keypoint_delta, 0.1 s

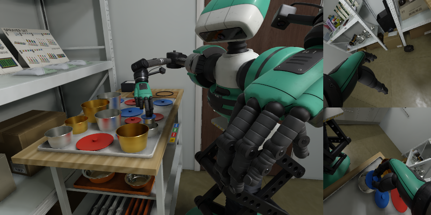R -70 308 831, 1 100 1, 16 1 -99, 13, tips 15 31 124, 24 58 125, 7 61 125, -10 43 56, -22 41 51. L 121 145 214, 0 100 0, 96 0 29, 96, tips 15 12 123, 21 -106 124, 4 -106 125, -13 -107 122, -28 -104 102. Base. Camera 414, -1 32 95, 100 4 0

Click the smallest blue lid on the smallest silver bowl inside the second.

R500510501503501487499500512t502511497i499494498m500495498r500499500l501499501 L500500500 B500500500
